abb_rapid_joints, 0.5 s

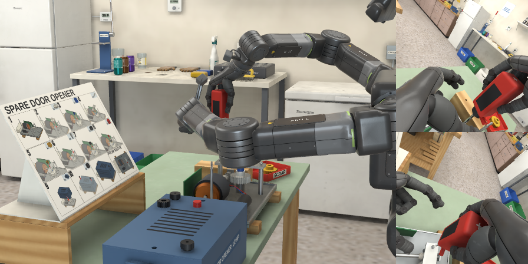R joints 119 45 -104 100 -106 79 -104, 546 -229 304, 1 4 -100, 94 -34 0, 36, tips 15 21 124, 24 72 125, 6 72 125, -10 43 56, -22 42 50. L joints 84 14 -83 69 120 -25 34, 569 -162 278, -32 -87 -37, -94 34 0, 83, tips 15 2 124, 24 -96 126, 6 -96 126, -10 -41 66, -21 -39 59. Torso joints 297. Base. Camera 11 1463 630, 33 -92 -22, -94 -34 0
T_ROB_R: MoveAbsJ [119.0,45.5,-104.3,100.1,-105.8,79.4,-104.3], vmax, fine, tool0;
T_ROB_R: g_MoveTo 35.8;
T_ROB_R: Set_thumb [14.9,21.0,124.2];
T_ROB_R: Set_index [24.2,71.6,125.4];
T_ROB_R: Set_middle [6.4,72.0,125.0];
T_ROB_R: Set_ring [-10.4,43.1,55.7];
T_ROB_R: Set_little [-21.9,41.8,50.5];
T_ROB_L: MoveAbsJ [83.6,14.0,-82.5,68.8,120.2,-25.4,34.1], vmax, fine, tool0;
T_ROB_L: g_MoveTo 82.9;
T_ROB_L: Set_thumb [15.0,2.2,124.4];
T_ROB_L: Set_index [23.9,-95.9,125.7];
T_ROB_L: Set_middle [6.4,-95.5,125.5];
T_ROB_L: Set_ring [-9.6,-40.7,65.5];
T_ROB_L: Set_little [-21.1,-39.3,59.4];
Set_torso [297.1];
Set_base [0.0,0.0,0.0];

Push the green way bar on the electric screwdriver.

T_ROB_R: MoveAbsJ [118.6,45.5,-104.6,100.3,-106.1,79.2,-104.1], vmax, fine, tool0;
T_ROB_R: g_MoveTo 21.0;
T_ROB_R: Set_thumb [19.3,56.0,112.2];
T_ROB_R: Set_index [22.3,54.6,121.0];
T_ROB_R: Set_middle [5.9,54.4,118.9];
T_ROB_R: Set_ring [-10.1,42.5,55.9];
T_ROB_R: Set_little [-21.5,41.7,50.4];
T_ROB_L: MoveAbsJ [83.6,13.9,-82.5,68.7,120.2,-25.5,34.1], vmax, fine, tool0;
T_ROB_L: g_MoveTo 83.0;
T_ROB_L: Set_thumb [15.1,2.1,124.4];
T_ROB_L: Set_index [23.9,-95.2,125.5];
T_ROB_L: Set_middle [6.3,-96.5,125.5];
T_ROB_L: Set_ring [-9.6,-40.2,64.7];
T_ROB_L: Set_little [-20.6,-38.6,58.7];
Set_base [0.1,-0.1,0.0];
